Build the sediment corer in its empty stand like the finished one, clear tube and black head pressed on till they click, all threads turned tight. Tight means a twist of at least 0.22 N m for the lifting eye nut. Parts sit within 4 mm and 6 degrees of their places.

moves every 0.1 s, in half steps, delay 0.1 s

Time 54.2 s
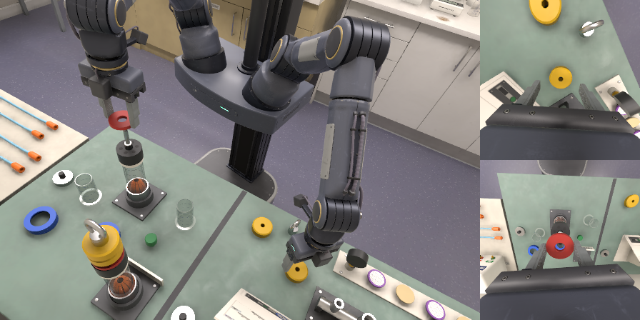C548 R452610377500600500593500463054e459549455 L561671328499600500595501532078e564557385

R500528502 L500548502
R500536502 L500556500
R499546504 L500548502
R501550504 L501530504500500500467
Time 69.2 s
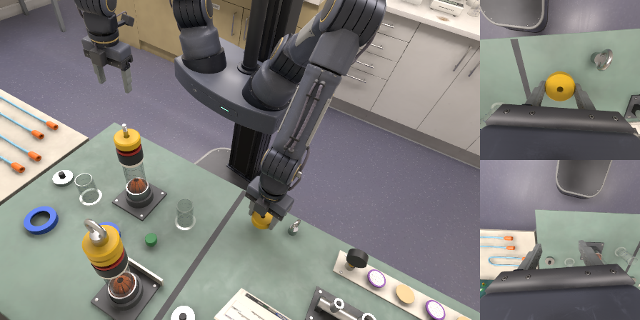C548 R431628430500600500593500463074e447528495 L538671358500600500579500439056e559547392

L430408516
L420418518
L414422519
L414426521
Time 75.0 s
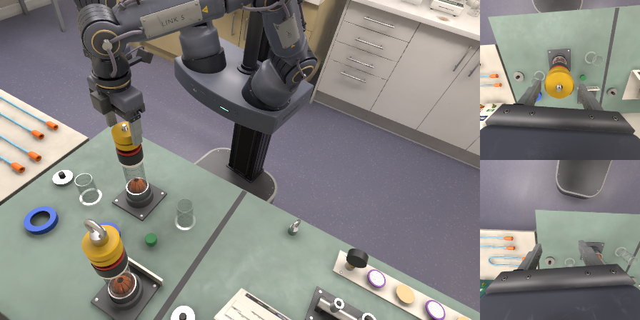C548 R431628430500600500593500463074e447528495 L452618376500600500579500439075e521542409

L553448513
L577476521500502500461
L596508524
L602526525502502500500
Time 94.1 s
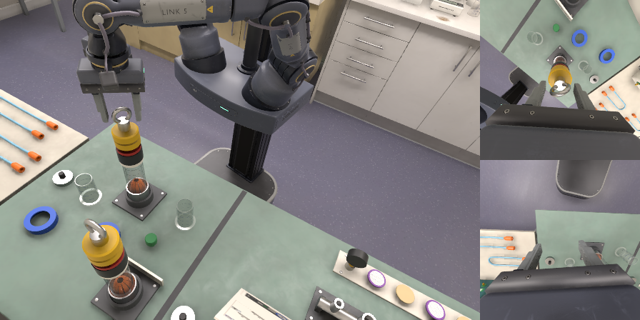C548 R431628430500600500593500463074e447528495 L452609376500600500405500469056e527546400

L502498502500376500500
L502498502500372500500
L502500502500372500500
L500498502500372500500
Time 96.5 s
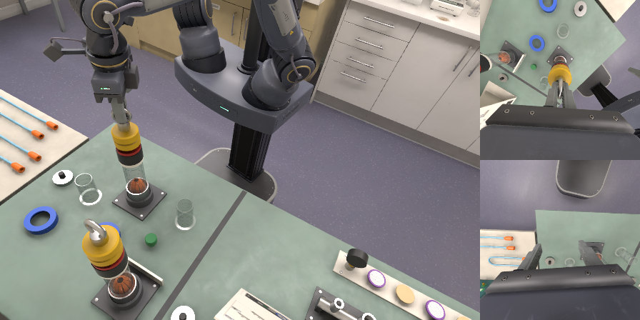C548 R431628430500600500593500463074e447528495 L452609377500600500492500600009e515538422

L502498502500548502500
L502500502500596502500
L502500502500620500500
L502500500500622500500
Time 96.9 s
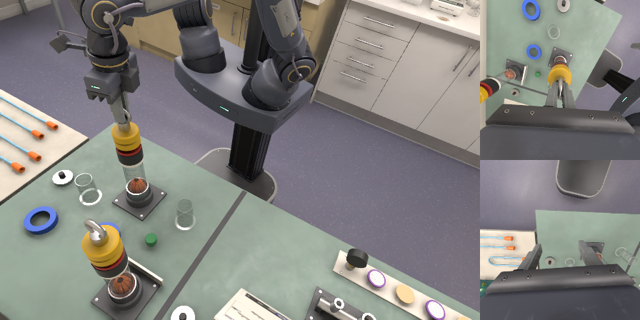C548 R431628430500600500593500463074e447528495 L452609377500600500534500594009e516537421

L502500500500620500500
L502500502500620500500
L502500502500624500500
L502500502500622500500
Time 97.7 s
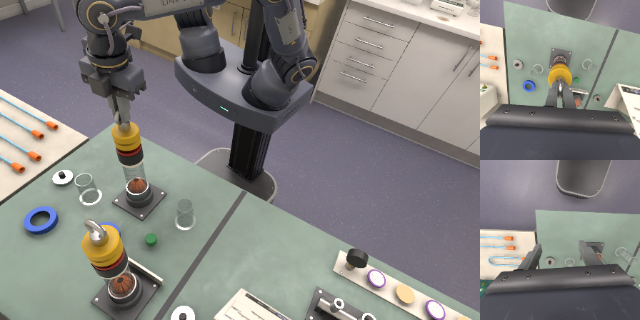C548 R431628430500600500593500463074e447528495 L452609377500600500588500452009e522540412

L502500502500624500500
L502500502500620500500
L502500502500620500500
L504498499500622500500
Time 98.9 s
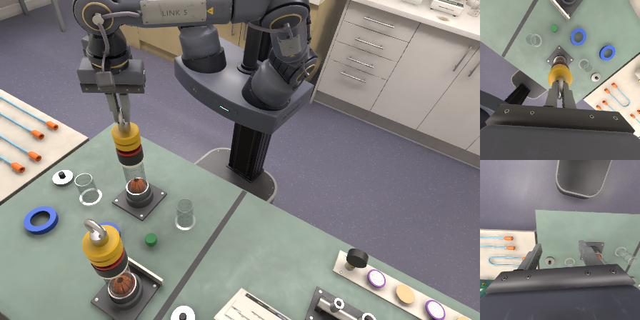C548 R431628430500600500593500463074e447528495 L452609377500600500400500496009e527546399

L502500502500624500500
L502500502500616500540
L502498502500578500540
L502498502500538500540
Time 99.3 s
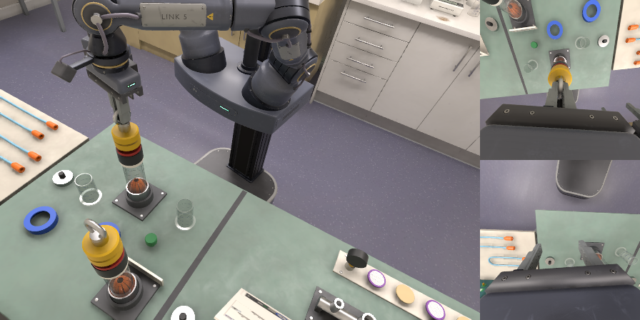C548 R431628430500600500593500463074e447528495 L452609377500600500429500570009e528549396

L502498502500514500540
L500500502500504500530
hold
hold
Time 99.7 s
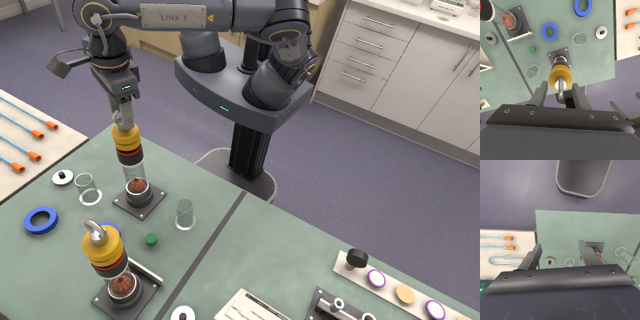C548 R431628430500600500593500463074e447528495 L452609376500600500437500578054e529550395

hold
hold
L502498502500450500500
L502498502500400500500
L502498502500376500500
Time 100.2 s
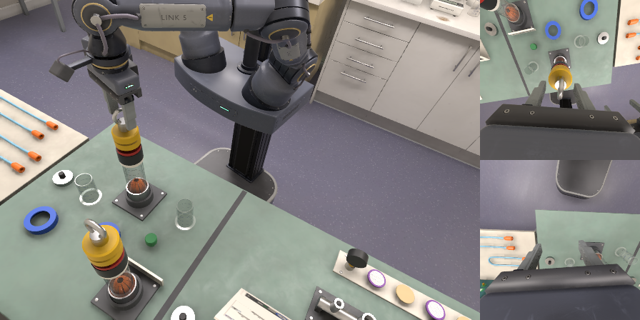C548 R431628430500600500593500463074e447528495 L452609376500600500421500562056e528549396

L500498502500374500500e495490515
L500498502500374500500
L500498502500372500500
L502498502500372500500
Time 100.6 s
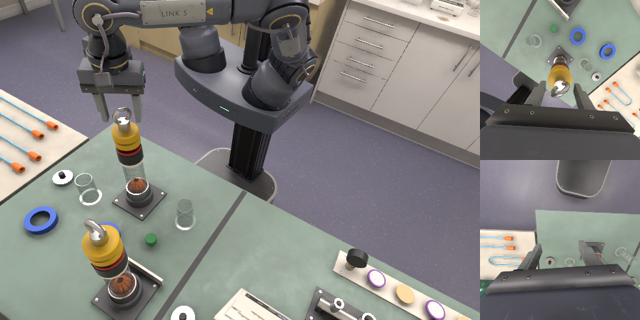C548 R431628430500600500593500463074e447528495 L452609376500600500403500477056e527547399

L502498502500374500500
L502498502500372500500
L502498502500374500500
L502498502500376500500
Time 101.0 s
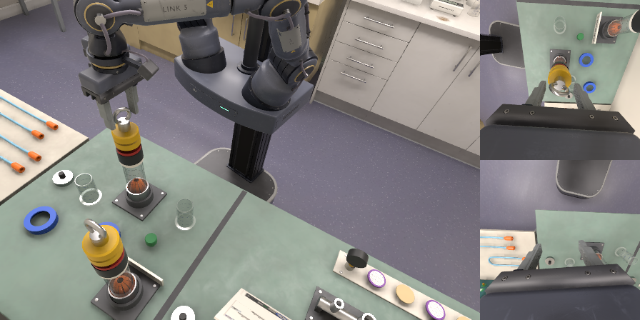C548 R431628430500600500593500463074e447528495 L452609376500600500457500410056e526543404

L501498504500372500500
L500498502500374500500
L502498502500372500500
L502498502500374500500
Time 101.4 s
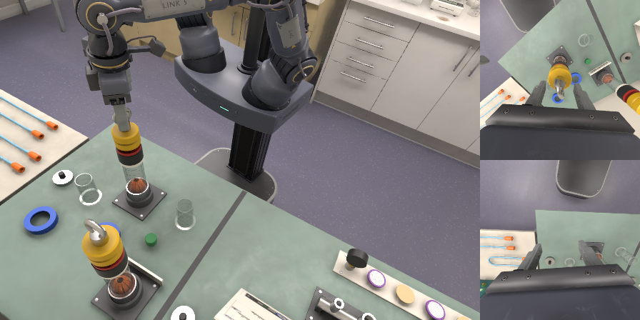C548 R431628430500600500593500463074e447528495 L452609377500600500544500410056e524541408

L502500502500374500500e490496514
L502500502500372500500
L502500502500374500500
L500498502500374500500
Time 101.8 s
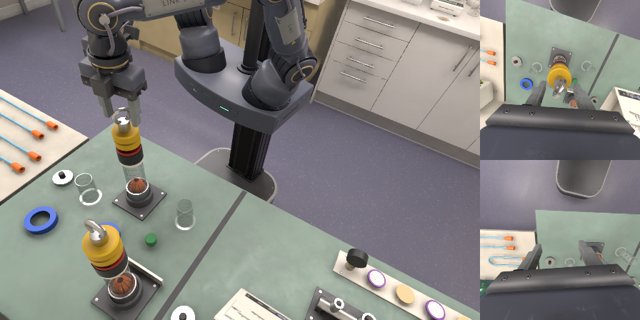C548 R431628430500600500593500463074e447528495 L452609376500600500598500479056e522539412

L500498502500376500500
L500498502500374502500
L502498502500372502500
L502498502500372500500
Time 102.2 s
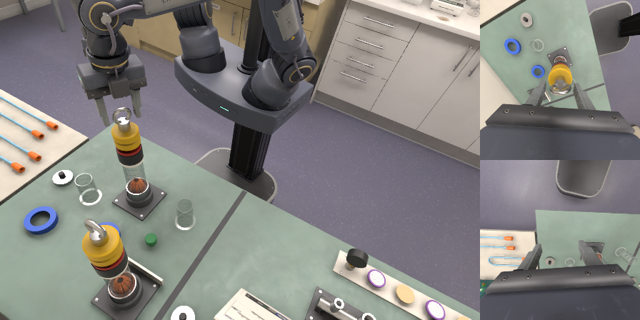C548 R431628430500600500593500463074e447528495 L452609377500600500578500563056e519538417

L502500502500374500460
L500500502500374500460
L502498502500384500460
L502498502500426500500
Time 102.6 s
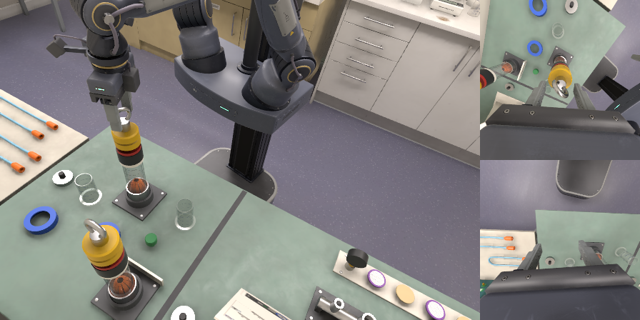C548 R431628430500600500593500463074e447528495 L452609376500600500499500600056e515537422

L502498502500470500460
L502500502500494500463
hold
hold
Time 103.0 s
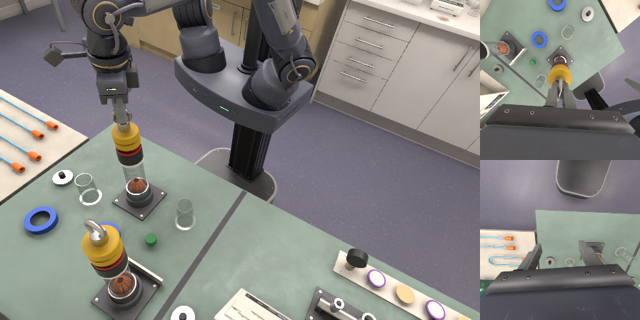C548 R431628430500600500593500463074e447528495 L452609377500600500476500597009e514537423

hold
L502498502500550500500
L502500502500600500500
L502500500500624500500
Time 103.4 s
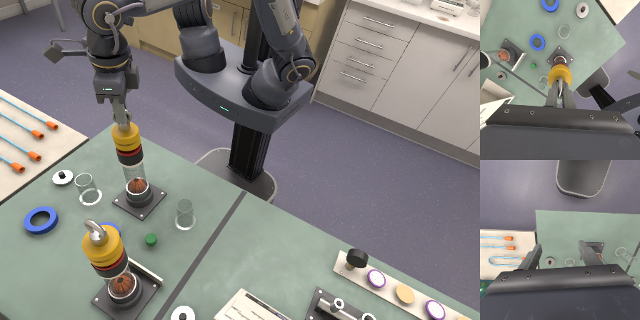C548 R431628430500600500593500463074e447528495 L452609377500600500498500600009e515537423

L502500500500626500500
L502498500500624500500
L502498502500626500500
L502498502500626500500
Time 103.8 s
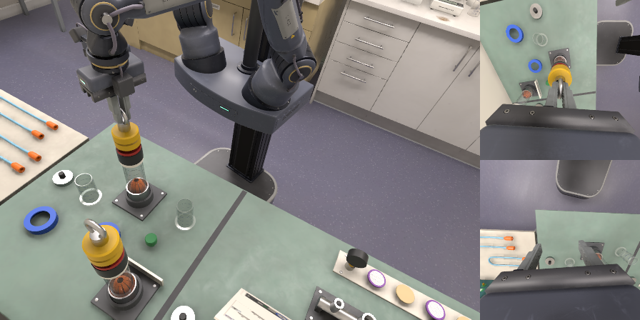C548 R431628430500600500593500463074e447528495 L452609376500600500576500565009e518538418

L502498502500628500500
L502498502500626500500
L502498502500626500500
L502498502500626500500
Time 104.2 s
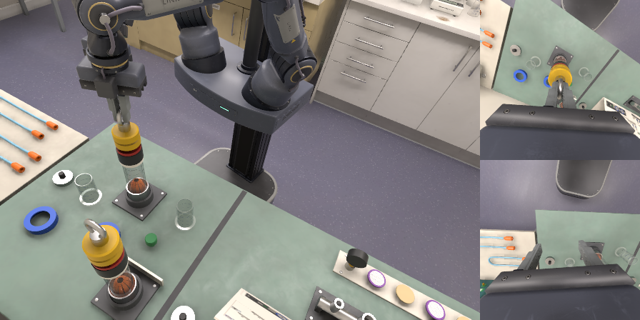C548 R431628430500600500593500463074e447528495 L452609377500600500598500481009e521539414

L502498502500626500500
L502498502500626500500
L502498502500624500500e511514472
L502498502500624500500
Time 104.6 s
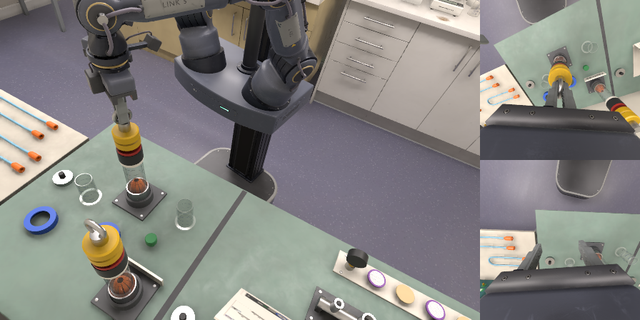C548 R431628430500600500593500463074e447528495 L452609377500600500547500412009e523540409

L502498502500626500500
L502498502500624500500
L502498502500626500500
L502498502500626500500
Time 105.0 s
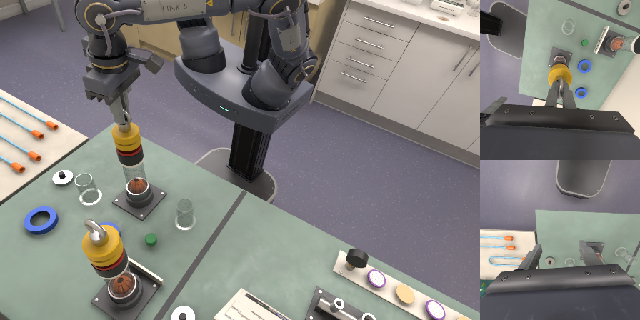C548 R431628430500600500593500463074e447528495 L452609377500600500460500408009e526543404

L502498502500626500500
L502498502500628500500
L502498500500626500500
L502498502500628500500
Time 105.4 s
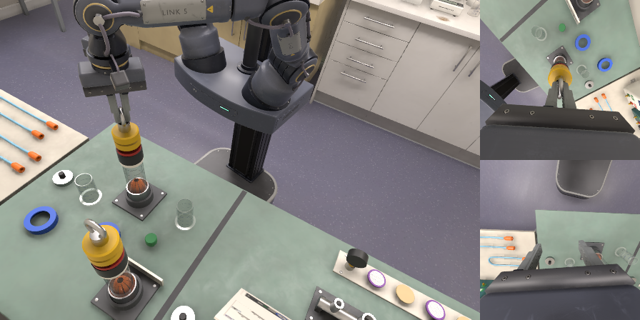C548 R431628430500600500593500463074e447528495 L452609377500600500404500473009e527545400

L502500502498628500500
L502500502498624500500
L502498500500616500540
L502498500500584500540
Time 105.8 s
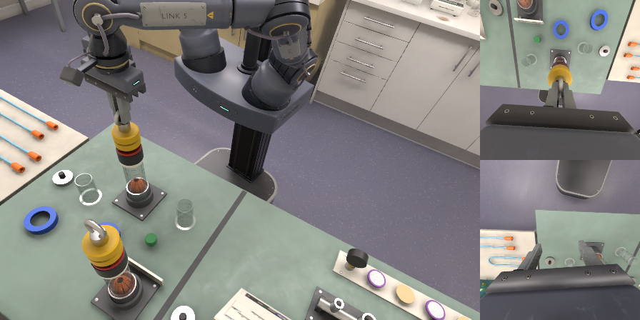C548 R431628430500600500593500463074e447528495 L452609377500600500419500558009e528548397

L502498502500540500540
L503498504500512500540
L500498502500504500540
L500500502500500500527
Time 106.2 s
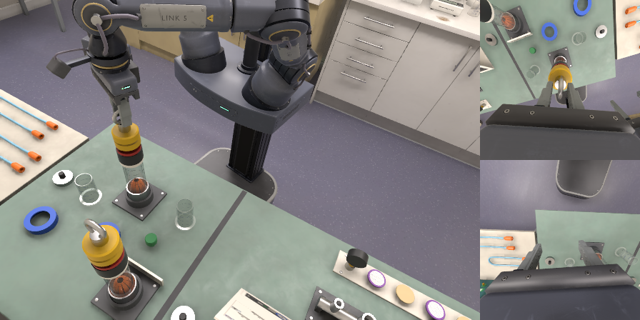C548 R431628430500600500593500463074e447528495 L452609377500600500438500579036e529550395

hold
hold
hold
hold
hold
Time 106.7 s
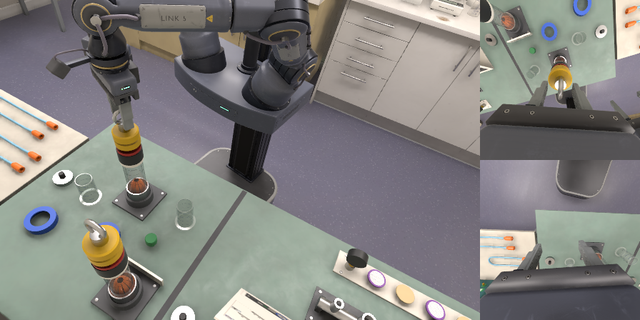C548 R431628430500600500593500463074e447528495 L452609376500600500438500579049e528550395

hold
hold
L502498502500450500500e498500500
L502498502500400500500
L502498502500376500500
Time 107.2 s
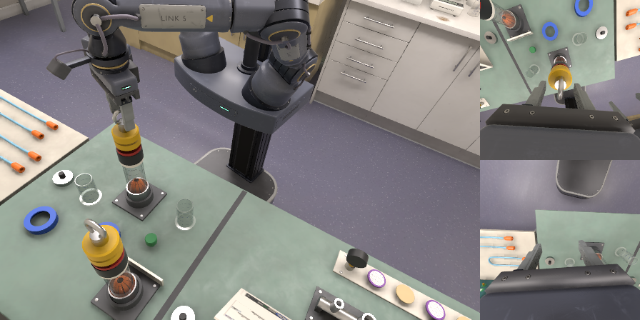C548 R431628430500600500593500463074e447528495 L452609376500600500429500571056e528550395

L500498502500374500500
L500498502498374500500
L500498502498372500500
L502498502500372500500
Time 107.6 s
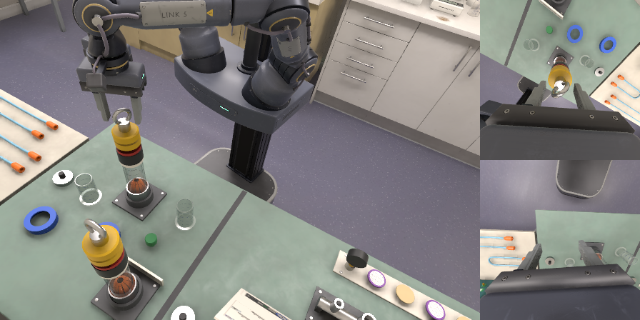C548 R431628430500600500593500463074e447528495 L452609376500600500400500491056e527546399

L502498502500374502500
L502498502500374500500
L500498502500376500500
L500498502500374500500
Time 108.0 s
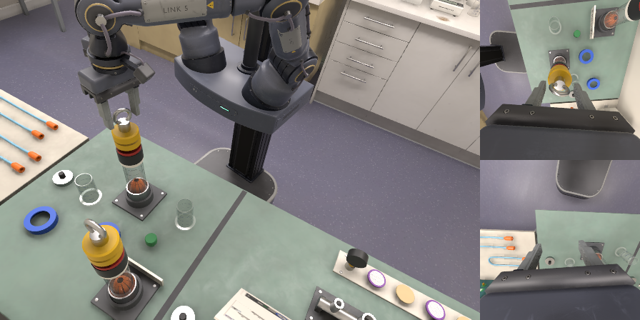C548 R431628430500600500593500463074e447528495 L452609376500600500446500416056e526543403

L502498502500374500500
L502498502500372500500
L502498502500374500500e490496514
L500498502500374502500
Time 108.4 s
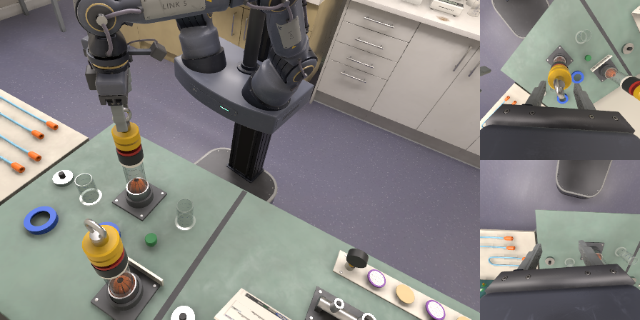C548 R431628430500600500593500463074e447528495 L452609376500600500532500405056e524541408

L502500502500372500500
L503498504500372500500
L502498502500374500500
L502498502500374502500
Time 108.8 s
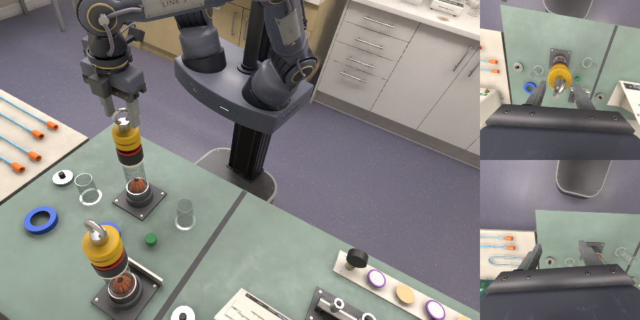C548 R431628430500600500593500463074e447528495 L452609377500600500594500466056e522539412

L500500502500374500500
L500500502500376500500
L500498502500374500500
L502498502500374500500
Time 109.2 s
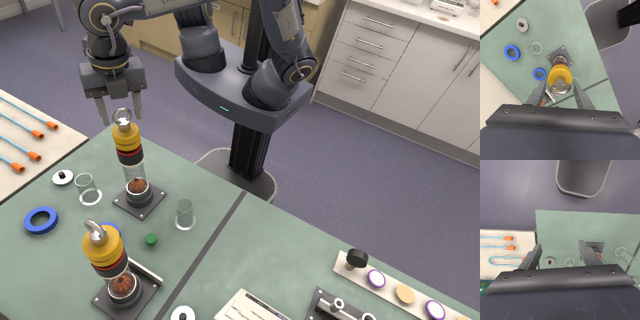C548 R431628430500600500593500463074e447528495 L452609377500600500585500553056e519538416

L502498502500376500460
L502500502500374500460
L502500502500380500460
L502498502500424500460
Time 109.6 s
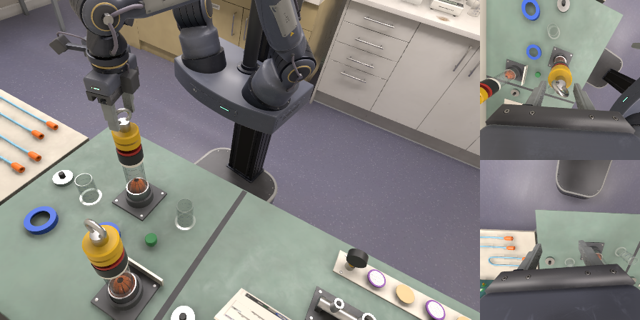C548 R431628430500600500593500463074e447528495 L452609377500600500512500599049e515537421

L502498502500472500466
hold
hold
hold
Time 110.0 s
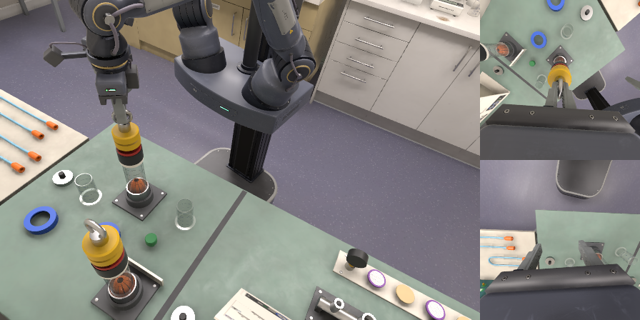C548 R431628430500600500593500463074e447528495 L452609377500600500478500598009e514537423

hold
L502500502498546500500
L502500502498592500500
L502500500500616500500
